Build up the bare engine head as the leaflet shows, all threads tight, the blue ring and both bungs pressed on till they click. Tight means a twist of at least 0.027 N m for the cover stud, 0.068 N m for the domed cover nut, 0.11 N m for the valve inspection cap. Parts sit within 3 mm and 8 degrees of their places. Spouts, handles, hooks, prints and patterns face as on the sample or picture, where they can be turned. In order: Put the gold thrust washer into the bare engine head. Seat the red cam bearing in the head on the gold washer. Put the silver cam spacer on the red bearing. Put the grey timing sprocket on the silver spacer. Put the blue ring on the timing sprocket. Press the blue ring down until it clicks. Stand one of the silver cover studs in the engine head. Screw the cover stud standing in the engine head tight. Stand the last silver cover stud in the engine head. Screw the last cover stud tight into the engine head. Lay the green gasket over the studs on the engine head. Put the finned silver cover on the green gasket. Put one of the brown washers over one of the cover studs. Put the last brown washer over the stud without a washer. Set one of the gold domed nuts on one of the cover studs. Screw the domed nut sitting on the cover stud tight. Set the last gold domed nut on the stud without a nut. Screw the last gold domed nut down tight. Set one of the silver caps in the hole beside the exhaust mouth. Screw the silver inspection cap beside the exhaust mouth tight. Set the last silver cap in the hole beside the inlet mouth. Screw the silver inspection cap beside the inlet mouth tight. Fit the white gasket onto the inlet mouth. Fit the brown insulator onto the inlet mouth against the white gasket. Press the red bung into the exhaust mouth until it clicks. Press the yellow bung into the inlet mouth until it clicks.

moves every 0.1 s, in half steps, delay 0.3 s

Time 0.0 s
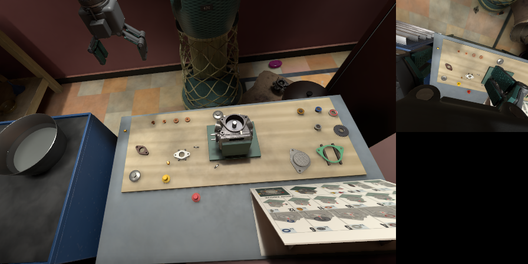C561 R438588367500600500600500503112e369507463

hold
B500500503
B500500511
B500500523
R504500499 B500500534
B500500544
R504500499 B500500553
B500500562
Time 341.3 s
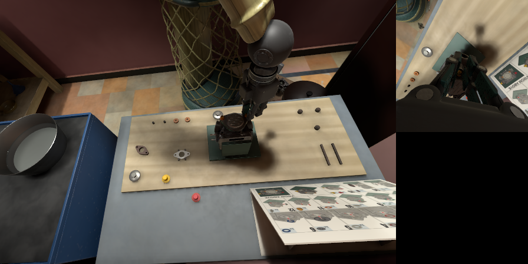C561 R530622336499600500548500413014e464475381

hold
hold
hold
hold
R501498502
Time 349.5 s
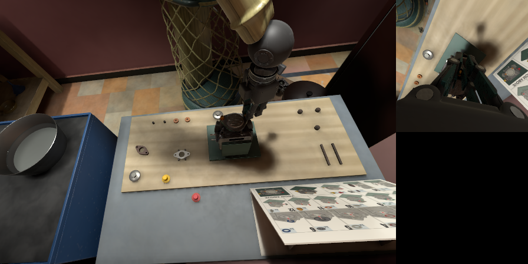C561 R530623336499600500535500406010e462477380

R503500489500570500500e547480512
R502500488498564499500e547478512
R500500492498540499500e529486509
R499500496500516500492
hold
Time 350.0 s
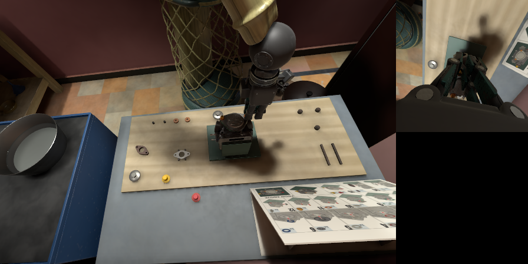C561 R531622334499600501495501400010e467474381

hold
R500500500
hold
hold
R500500500498498499510
R500500500498498499505
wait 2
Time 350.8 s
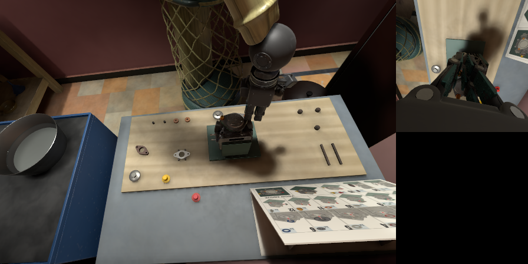C561 R531622333500600501483501402009e471473382

R501498504500478500500
R501498511500442500500
R497500516500416500500e450524487
R495500517500408500500e448526486
R493500517499408502500e441530487
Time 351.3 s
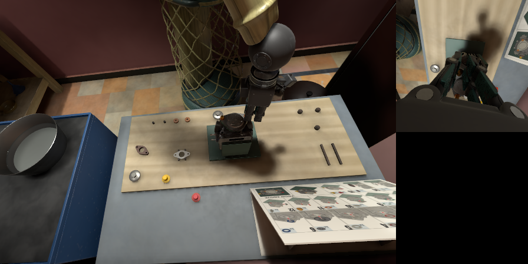C561 R531623333500600500489500401014e469473382

R494500515500408500500e439534486
R493500510500430500500
R496500505500466500500
hold
hold
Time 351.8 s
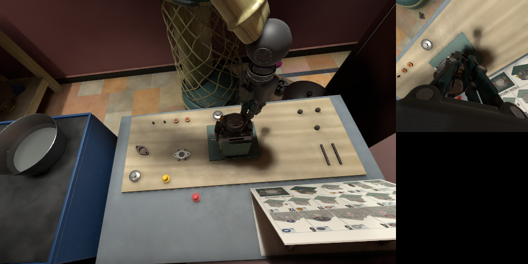C561 R529623337499600500567500425014e454481379

hold
hold
R501498502500500500493
hold
hold
